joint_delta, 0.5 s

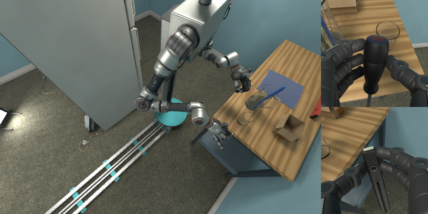R joints -19 34 -7 130 18 -41 103, 519 -331 1076, 84 26 -48, 30 -95 0, 14, tips 0 -18 144, 23 11 146, 0 14 146, -23 86 142. L joints -4 9 -46 128 -20 -65 114, 488 42 1098, 78 -33 -52, -39 -92 1, 26, tips 0 23 145, 23 -20 147, 0 -21 146, -23 -20 146. Torso joints 919. Base. Camera 304 -773 1855, -25 41 -88, 82 57 3

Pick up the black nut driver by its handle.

R500500500499500500500486t500520491i500487494m500479490r500500500 L501500500500500500500486t500478491i500513496m500513496r500513495 B512557431
